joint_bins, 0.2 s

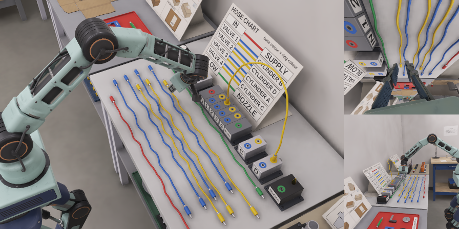R joints -4 48 -6 81 47 60 47, 618 156 84, 2 57 -82, -96 -21 -17, 24. Torso joints 377. Base. Camera 149 -757 1121, 29 58 -76, 90 -44 0

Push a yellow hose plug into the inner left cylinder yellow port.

132 140 133 120 141 134 143 45 128 128 128 128
